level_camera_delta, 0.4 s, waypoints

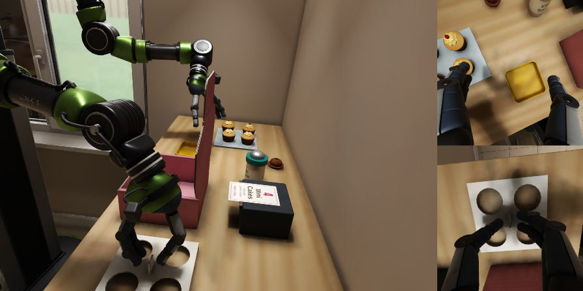R -91 369 324, -3 97 -24, -100 -1 9, 22, tips 0 -20 145, 12 19 146, -12 19 146. L -11 288 845, 36 90 -27, -56 -2 -83, 126, tips 0 75 145, 12 -74 147, -12 -74 147. Base. Camera 418, 3 42 91, 100 -8 0

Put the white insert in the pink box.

R500510500501500499498t500502500i500498500m500498500
